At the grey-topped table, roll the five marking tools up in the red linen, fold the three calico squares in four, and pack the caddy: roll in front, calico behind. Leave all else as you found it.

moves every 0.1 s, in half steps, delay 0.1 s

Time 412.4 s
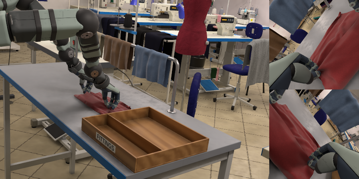C517 R488628592503600502576496565000t513536603i518546605m504545604r489541602e466534521 L458627636500600500416500446000t513464603i517454605m504455604r490459602e387530630

R496508498 L494506497
L496504498
R498500500 Le502512502
hold
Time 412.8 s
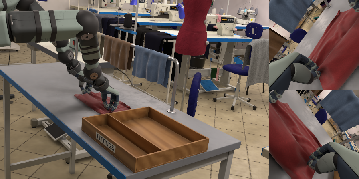C517 R487630592503600502576496565000t513536603i518546605m504545604r489541602e466535521 L458629636500600500416500446000t513464603i517454605m504455604r490459602e387531630

hold
hold
Rt500506498 Lt501494498
Rt500502500i500497499m499500500r500503500 Lt500498499i500503499m500500501r500497500
R500498500t500495501i500502500m500504501r500508500 L500498500t500505501i500498500m500496501r500492500
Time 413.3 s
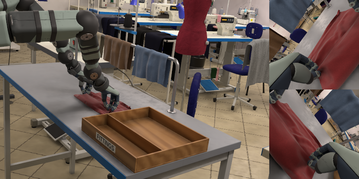C517 R487630592503600502576496565000t513536603i518546605m503545604r489542602e466535521 L458628636500600500416500446000t513464603i517454605m504455605r490459602e387531631

Rt499493501i500503500m500505501 L502498502t500507501i500497500m500495500r500492500
R502498500t499492501i500504500r500507500 Lt500508501i500496500m500495500r500493500
R502496502t500492501i500505500m500505500r500506500 L500496500t500507501i500495500m500495500r500494500
R502494502t500496500i500503500m500503500r500503500 L500494500t500504500m500497500r500496500
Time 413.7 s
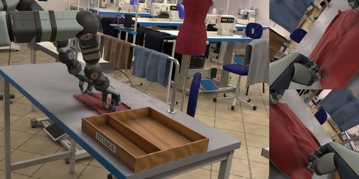C517 R488630592503600502576496565009t512528604i518550605m503550605r489550602e466535521 L459628637500600500416500446009t513472604i517450605m504449605r490450602e387531630

R500492502t500495500i500505500m500505500r500505500 L502492502t500505500i500495500m500495500r500494500
R500488500t500498500i500502500m500502500r500502500 L502486502t500503500m500497500r500497500
R500482500t500495500i500505500m500505500r500505500 L502480502t500505500i500495500m500495500r500495500
R502476502t500498500i500502500m500502500r500503500 L502476502t500503500i500497500m500497500r500498500
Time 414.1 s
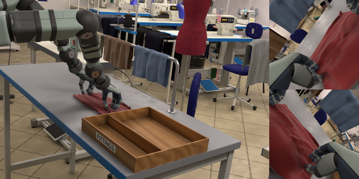C517 R489628593503600502576496565017t512524604i518554605m503554605r489555602e466534521 L459626637500600500416500446019t513476604i517445605m503445605r490445602e387530630

R504476504t500496500i500504500m500504500r500504500 L504476502t500503500i500497500m500497500r500497500
R507478507 L508476505t500502500i500498500m500498500r500498500
R511480509r500502500 L510480505
R511484509t500498500i500502500m500501500 L510484505
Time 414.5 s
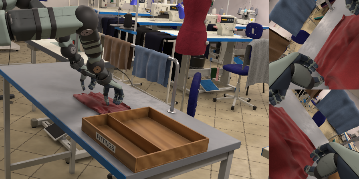C517 R491623594503600502576496565025t512521604i518558605m503558605r489558602e466532522 L461621638500600500416500446025t512479604i517442605m503442605r490442602e387527630

R509486507m500501500 L508488505t500501500r500499500
L504492502
R500496500
hold
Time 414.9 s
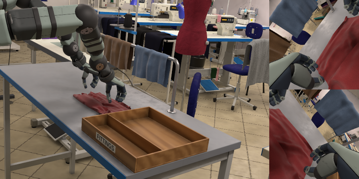C517 R492622596503600502576496565027t512520604i518559605m503559605r489559602e465531522 L463620639500600500416500446025t512480604i517442605m503442605r489441602e387527629

hold
R498498500 B501500500
B507500500
B517499500
B526499500
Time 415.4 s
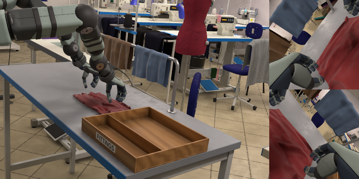C517 R493621596503600503576496565027t512520604i518559605m503559605r489559602e468531524 L463619640501600500416501446025t512480604i517442605m503442605r489441602e390527631

B528499500
B521499500
hold
hold
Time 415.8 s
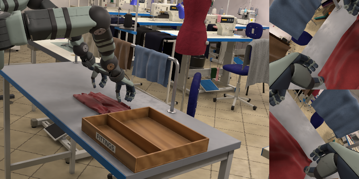C517 R504623603502600502576497565027t512520604i518559605m503559605r489559602e475531529 L474621647499600500416499446026t512480604i517442605m503442605r489441602e397527636

hold
hold
hold
hold
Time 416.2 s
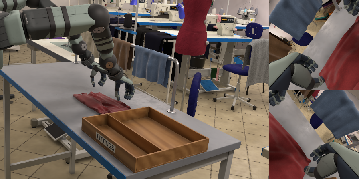C517 R501621602503600503576496565027t512520604i518559605m503559605r489559602e475531529 L471619645501600500416501446026t512480604i517442605m503442605r489441602e397527636

hold
hold
hold
hold
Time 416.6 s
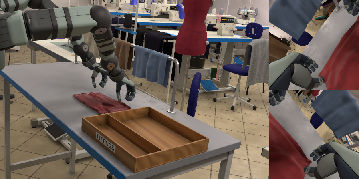C517 R502622602503600502576496565027t512520604i518559605m503559605r489559602e475531529 L472620646500600500416500446026t512480604i517442605m503442605r489441602e397527636

R504502502 L502502502i500499500
R507508507500502502500m500501500r500501500 L506508505500498500500t500501500m500499500
R511512509498506502500 L507512507
R513514511498506502500t500499500 L509516507502498498500r500499500
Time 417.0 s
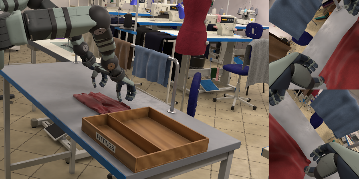C517 R503623603502600502576497564027t512520604i518559605m503559605r489559602e474533531 L473621646500600500416500445026t512480604i517441605m503441605r489441602e398529635

R511518509498504502500 L509518507502496498500
R509520507500504502500 L507522507
R506520503 L504520504
R504518500 L500518500
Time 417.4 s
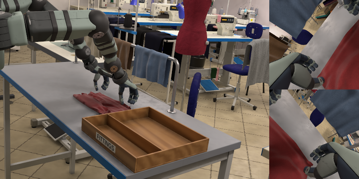C517 R506627605501600501579499562028t512519604i518559605m503560605r489560602e473537534 L475625648501600501417501444027t512481604i517441605m503441605r489440602e400533634

R500514500 L500512500500500498500
R498508500 L498508500
hold
L498500500
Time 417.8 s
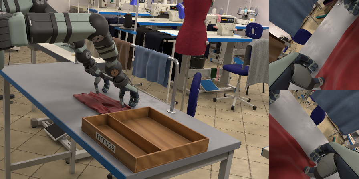C517 R506630606501600501579499562028t512519604i518559605m503560605r489560602e473538535 L476628648501600501417502444027t512481604i517441605m503441605r489440602e400535634

hold
L498498498
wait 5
R498500498
R498504498 L498502498
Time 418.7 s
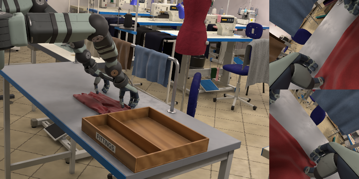C517 R506630606501600501579499562028t512519604i518559605m503560605r489560602e473539535 L476628648501600501417502444027t512481604i517441605m503441605r489440602e400535634

R498506500 L498506498
R498506500 L498508500
R498506500 L498506500
R498504498 L496508500
